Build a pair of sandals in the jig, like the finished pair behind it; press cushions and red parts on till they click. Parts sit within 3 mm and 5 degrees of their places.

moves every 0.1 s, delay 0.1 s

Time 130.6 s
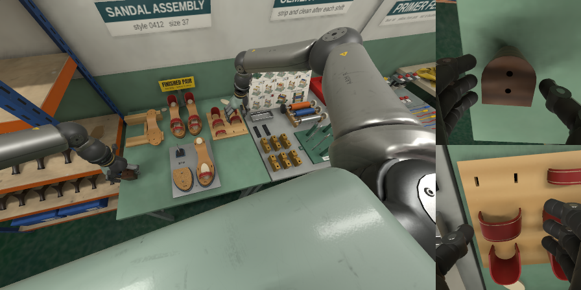C557 R527650395497600499403497477075t500452645i523546647m500546646r477545647e571543343 L397661314500600500598500520067t500543645i523458647m500458647r477458646e366547260 E481558

R509511512e490518502
Re494509501
hold
R501500498
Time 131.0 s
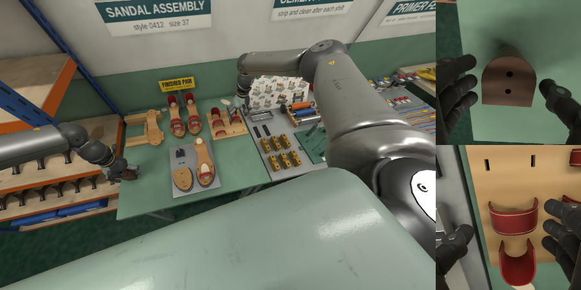C557 R530655400497600499403497477075t500452645i523546647m500546646r477545647e568549343 L397662314500600500598500520067t500543645i523458647m500458647r477458646e367547260 E481558

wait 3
L500499499
L499499499
hold
hold
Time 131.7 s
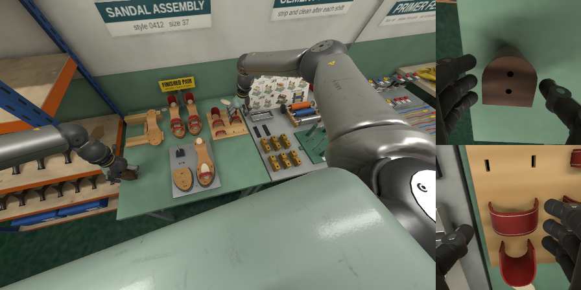C557 R530655400497600499403497477075t500452645i523546647m500546646r477545647e568549343 L396662314500600500598500520067t500543645i523458647m500458647r477458646e367547260 E481558

hold
L501500499t500496500i500503500m500504500r500504500
L501501499t500493500i500507500m500507500r500507500
Lt500490500i500510500m500510500r500510500
Lt500496500i500502500m500502500r500502500
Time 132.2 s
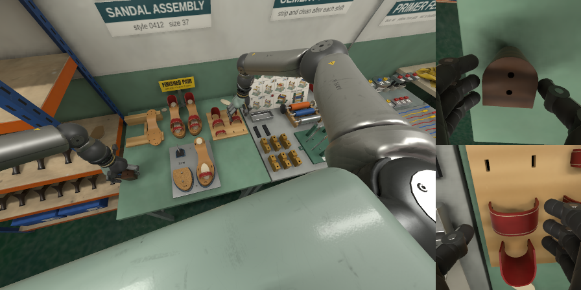C557 R530655400497600499403497477075t500452645i523546647m500546646r477545647e568549343 L396662314500600500598500520060t500540645i523462647m500462647r477462646e367547260 E481558

Lt500495500i500502500m500502500r500502500
Lt500499500i500502500m500501500r500501500
Lt500495500i500505500m500505500r500505500
Lt500495500i500505500m500505500
Li500504500m500505500r500505500
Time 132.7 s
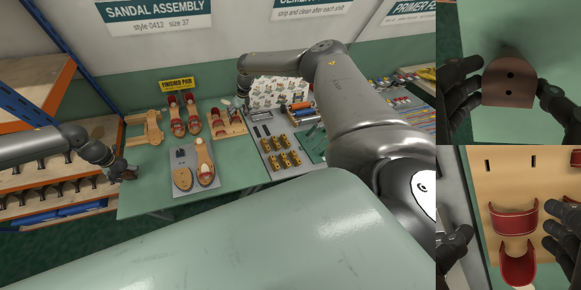C557 R530655400497600499403497477075t500452645i523546647m500546646r477545647e568549343 L396662314500600500598500520051t500535645i523467647m500466647r477466647e367547260 E481558

Lt500495499m500502500r500501500
L500498499t500491498i500503499m500505499r500503499
L501495500t500487497i500505499m500507499r500504499
L504487501t500488497m500507498r500505499
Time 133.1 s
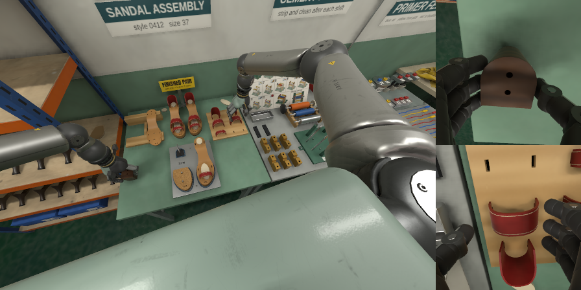C557 R530655400497600499403497477075t500452645i523546647m500546646r477545647e568549343 L396662314500600500598500520047t500532645i523470647m500468647r477469646e367547260 E481558

L509480504t500487497i500507499m500510498r500506499
L519475509
L530472515t500489497
L537473520r500503500
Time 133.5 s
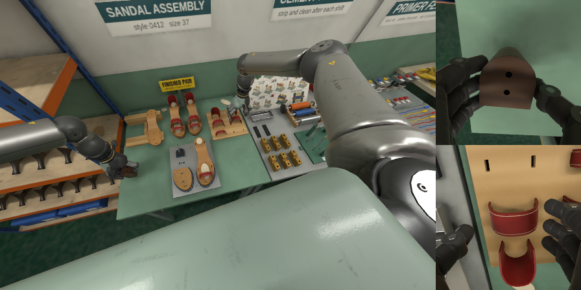C557 R530655400497600499403497477075t500452645i523546647m500546646r477545647e568549344 L400655316500600500598500520045t500531645i523470647m500468647r477472646e368544261 E481558

L539475521t500490498i500506499m500509499r500501500
L540476521500499500500t500491498i500505499r500500501
L540478521t500492499m500508499
L540480521t500493499e527491530
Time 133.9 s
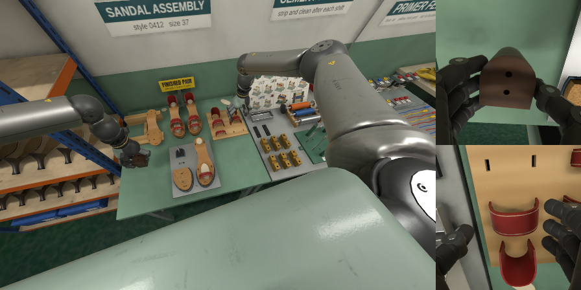C557 R530655400497600499403497477075t500452645i523546647m500546646r477545647e568549343 L417644325500600500598500521045t500531645i523470647m500468647r477472646e375540272 E481558

L541480522i500504499m500507499e530489530
L542481522t500494499m500506499r500499500e532491529
L542483522500499500500t500495499i500503499m500505499e537488529
L540486522e538485526
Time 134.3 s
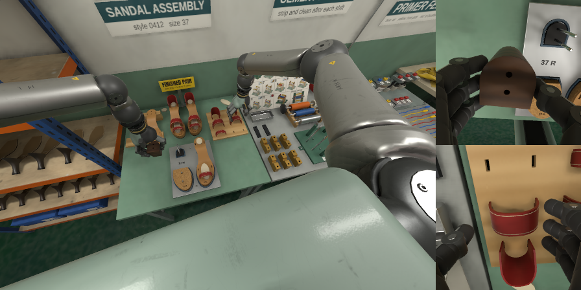C557 R530655400497600499403497477075t500452645i523546647m500546646r477545647e568549343 L434636334500600500598500521046t500531645i523470647m500468647r477472647e387535285 E481558

L538490520m500506499e537490523
L529497515m500507499
L519503509t500494499
L509504504
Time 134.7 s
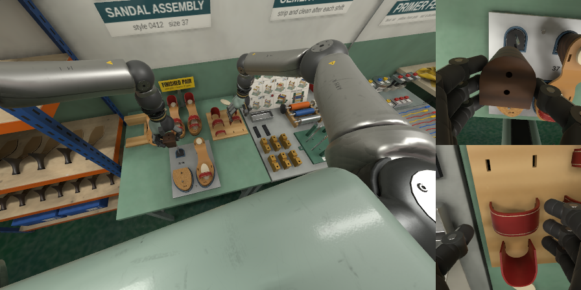C557 R530655400497600499403497477075t500452645i523546647m500546646r477545647e568549343 L450632343499600500598501522046t500531645i523470646m500467647r477472647e402531294 E481558

hold
hold
hold
hold
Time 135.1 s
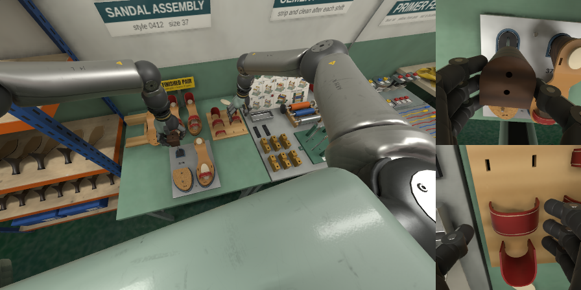C557 R530655400497600499403497477075t500452645i523546647m500546646r477545647e568549343 L452633344499600500598501522046t500531645i523470646m500467647r477472647e405532296 E481558

hold
L499499498
hold
hold
L499499498
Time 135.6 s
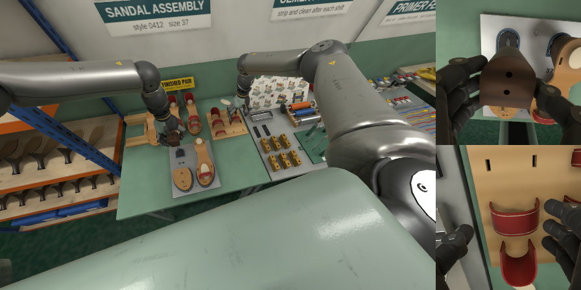C557 R530655400497600499403497477075t500452645i523546647m500546646r477545647e568549343 L452633344499600500598501522046t500531645i523470646m500467647r477472647e404532295 E481558

hold
hold
L499505499500499500500
L498510499500498501500
L499513498501498501500
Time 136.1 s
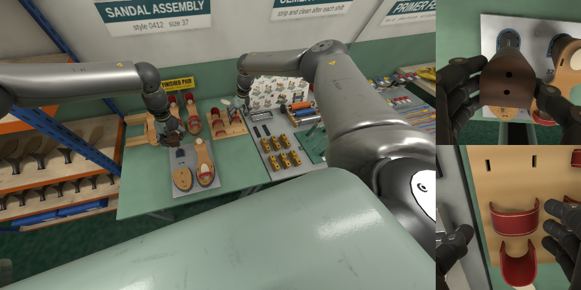C557 R530655400497600499403497477075t500452645i523546647m500546646r477545647e568549343 L452635344499600500597501523046t500531645i523470646m500467647r477472647e404533296 E481558

L499512498
L499508498500499500500
L499505499
L500504499
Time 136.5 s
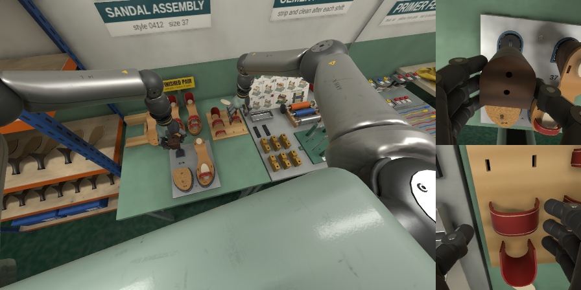C557 R530655400497600499403497477075t500452645i523546647m500546646r477545647e568549343 L452640344498600500597501525046t500531645i523470646m500467647r477472647e405536296 E481558

L500505499
L500505499
L499505498
L499503498
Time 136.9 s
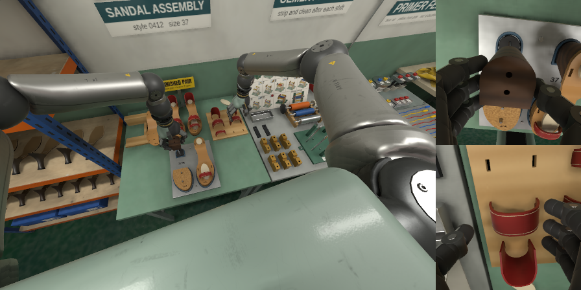C557 R530655400497600499403497477075t500452645i523546647m500546646r477545647e568549343 L452642344499600500597501525046t500531645i523470646m500467647r477472647e405537297 E481558

hold
hold
hold
R497502499500500499500t500497500i500503500m500503500r500504500 L499508498
R494505500t500496500i500504500m500504500r500505500 L499517498
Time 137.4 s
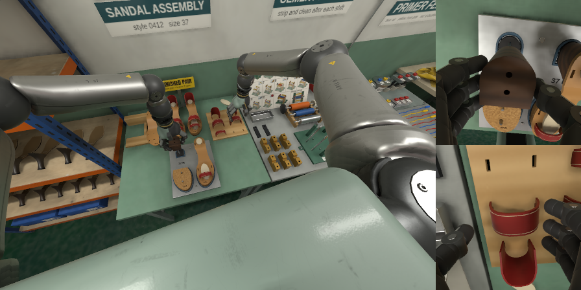C557 R530655400497600499403497477075t500452645i523546647m500546646r477545647e568549343 L452643344499600500597501525046t500531645i523470646m500467647r477472647e405538297 E481558

R494505500500500499500i500504500m500504500r500504500 L499522499
R496502499 L499521500
R498500498 L500520498
R499500498 L500518498
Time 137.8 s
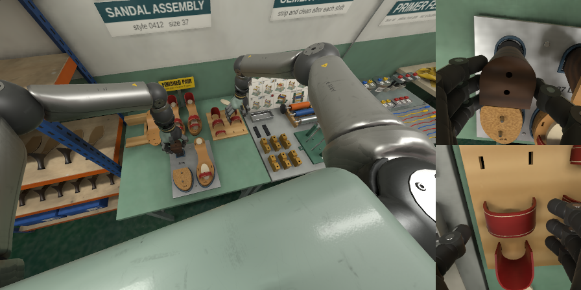C557 R528657401498600499403498477082t500449645i523549647m500549647r477549647e565550343 L452651344499600500597501525046t500531645i523470646m500467647r477472647e407544298 E481558

R498500499 L500513498
R498502499 L499507499
R498509498
R499516498501500499500
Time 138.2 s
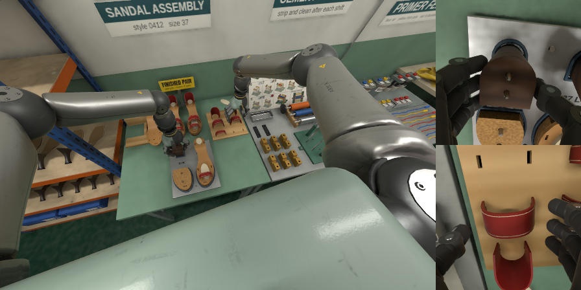C557 R527658401498600499403498477083t500449645i523550647m500550647r477550647e563551344 L452658344499600500597501525046t500531645i523470646m500467647r477472647e408547298 E481558

R500516498
R501512498
R500506499
hold
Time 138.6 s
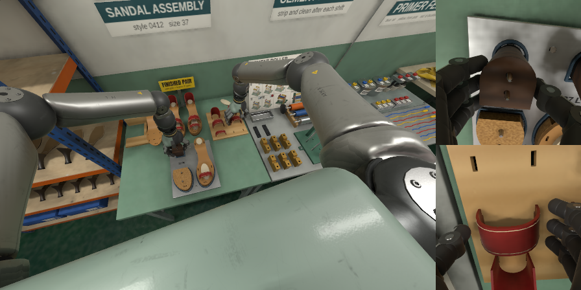C557 R527665401499600500403499478083t500449645i523550647m500550647r477550647e561555344 L452658344499600500597501525046t500531645i523470646m500468647r477472647e408547298 E481558

hold
R500498498
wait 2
R499498498
R499498497
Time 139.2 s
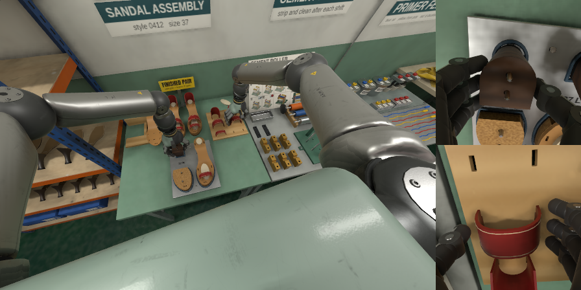C557 R527665401499600500403499478083t500449645i523550647m500550647r477550647e561556344 L452658344499600500597501525046t500531645i523470646m500468647r477472647e407548298 E481558

R499498497
hold
Li500502500r500500499
hold
Rt500506500i500497500m500496500r500497500 Lt500497499i500501500m500504499
R500500498t500507500i500493500m500493500r500493500 Lt500501500i500501500m500501500r500500501
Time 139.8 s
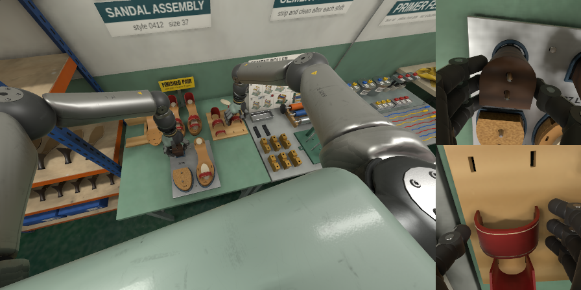C557 R527665401499600500403499478083t500449645i523550647m500550647r477550647e561556344 L452658344499600500597501525046t500531645i523470647m500468647r477472646e407548298 E481558

R500501498i500490500m500495500r500490500 L500499498i500499500m500499500r500499501
Rt500503500i500495500m500495500r500495500 Lt500501500m500499500
Ri500495500m500495500r500495500 Lt500501500i500499500m500499500r500498500
Rm500495500 Li500498500m500498500r500498500
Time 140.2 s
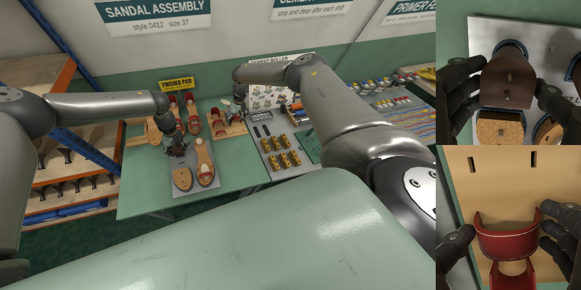C557 R527666401499600500403499478071t500455645i523542647m500543647r477542647e561556343 L452658344499600500597501525049t500533645i523469647m500466647r477471647e407547298 E481558

Rt500502500 Lt500505500i500495500m500495500r500493500
Ri500499500m500499500r500499500 Lt500508500i500492500m500492500r500490500
Rt500508500i500497500m500497500r500497500 L499495499t500508500m500494500r500491500
Rt500514499i500494499m500493499r500494499 L499488499i500495500m500497500
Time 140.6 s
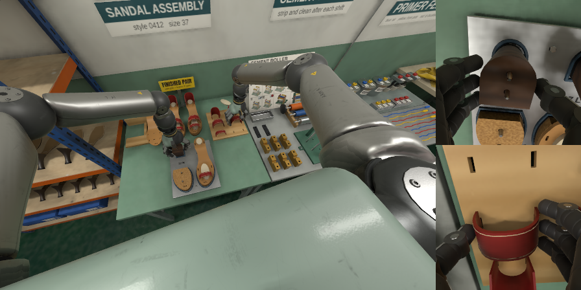C557 R527666401499600500403499478067t500456645i523540647m500540647r477540647e561556343 L452657344499600500597501525059t500538645i523464647m500461647r477464647e407547298 E481558

R500497498t500516498i500492499m500491499r500492499 L498483500501500500500
R499496498t500512498i500494499r500495499 L497482501m500501500
R499491497t500509499i500494500r500497500 L495482504502500501500
R498484496t500506500i500497500m500492500r500500501 L492483506503500501500
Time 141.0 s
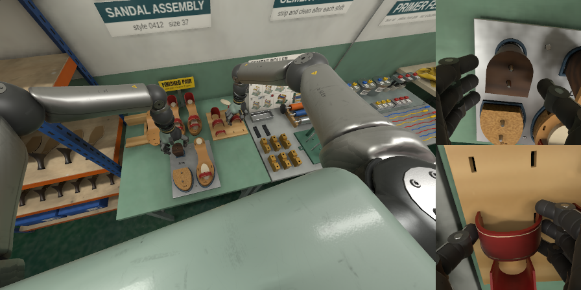C557 R527665401499600500403499478064t500460645i523536646m500541646r477533646e561556343 L451651345498600501597501525064t500541645i523460647m500460647r477461647e406544298 E481558

R494478488t500504500i500498500m500493500r500501500 L487485511506500501500
R487475475t500503500i500501500m500494500r500502500 L480489517508501502500
R481477464499500501500t500503500 L475493521510501502500
R478481459t500502500m500495500r500502500 L474495522510500502500
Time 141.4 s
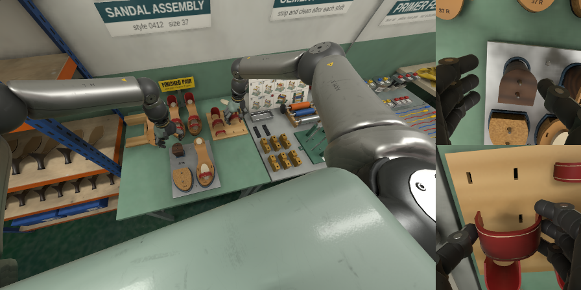C557 R523656394499600500403499477065t500459645i523536646m500542647r477534646e567550343 L445645352496599511597501524064t500541645i523460647m500460647r477461647e403540296 E481558

R476483455 L474497523511500502500
R476486454t500501500i500501500r500502500e504491500 L474498524511500503500
R476488454 L474499524511501503500
R476490454 L474500523511501503500
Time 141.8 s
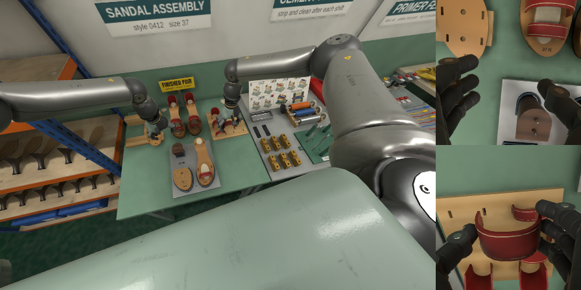C557 R513650375498600500403498477065t500458645i523537646m500541647r477535646e573546342 L434645363493596526597501524064t500542645i523460647m500460647r477461647e398539293 E481558

R476491454m500496500 L474501522511500502500
R475492453 L474501523511500502500
R475494454500500501500e488499503 L474502523511500503500
R476495453e484498503 L475503524511501503500
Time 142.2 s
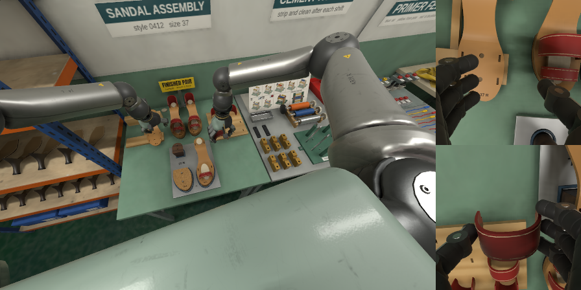C557 R503646355498600500403498478065t500458645i523537646m500541647r477535646e571545343 L423646374490591541597500524064t500542645i523460647m500460647r477461647e394541291 E481558

R476496454 L476504523510501503500
R475498453 L476506522510500503500
R476502454499500501500 L478507520510500502500
R477506455t500501500 L481508517509500502500
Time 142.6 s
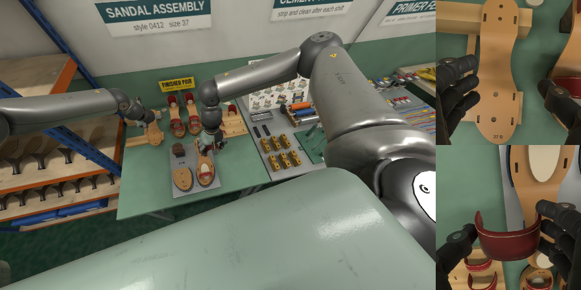C557 R493645336497600500403497477066t500458645i523537646m500541647r477536646e563545344 L412648386487583554597500523064t500542645i523460647m500460647r477461647e392545290 E481558

R481510463 L485509514507500502500
R488514476 L490509510505501501500
R495513488 L494507506503501501500
R499506495 L498503502502500500500
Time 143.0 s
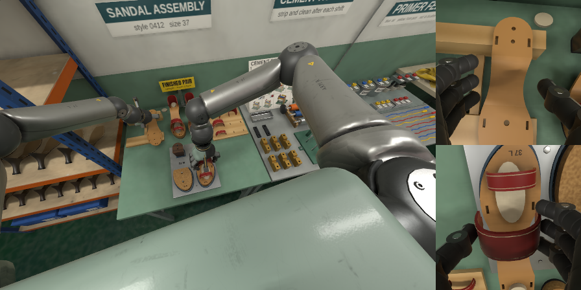C557 R486650322497600499403497478066t500458645i523537646m500541647r477536646e553550344 L407652392486578561597500522064t500542645i523460647m500460647r477461647e393551290 E481558

R501501498t500502500
hold
hold
hold
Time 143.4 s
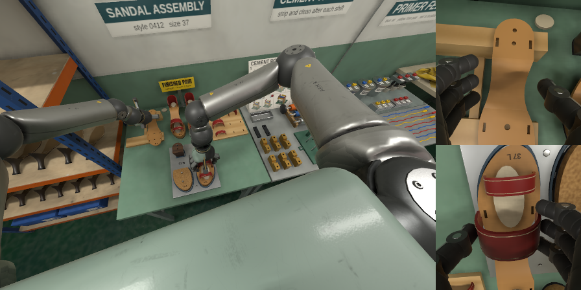C557 R486651322497600499403497478066t500458645i523537646m500541647r477536646e551552344 L406653392486577562597500522064t500542645i523460647m500460647r477461647e392552289 E481558

hold
R501500500
L501498499
hold
hold
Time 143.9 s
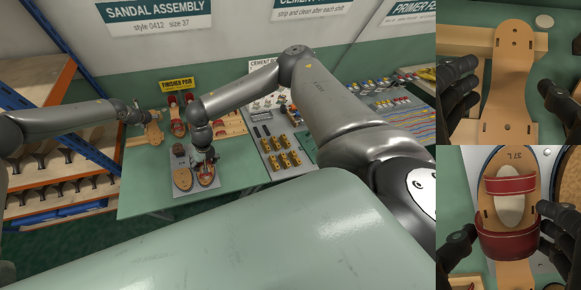C557 R486652322497600499403497478066t500458645i523537646m500541647r477536646e552552344 L406652392486577562597500522064t500542645i523460647m500460647r477461647e392552289 E481558

L501499499
R500500500 L501501499
R499503500501499500500 L501508500
R499507499502499499500 L501515501
R499508498502499499500 L501518501
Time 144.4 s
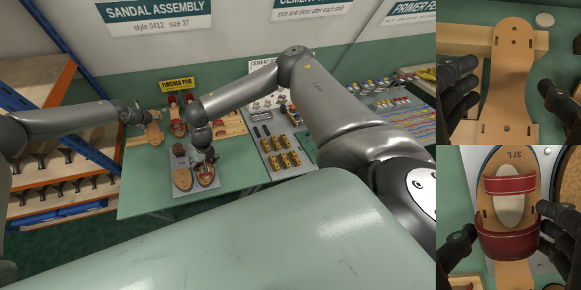C557 R485653322497600500403497477066t500458645i523537646m500541647r477536646e551552344 L406655393486577562597500522064t500542645i523460647m500460647r477461647e393553290 E481558

R499508499502499500500 L501518500
R500507499 L501515499500500500500
R501505499 L501511498
R501504499 L500505498
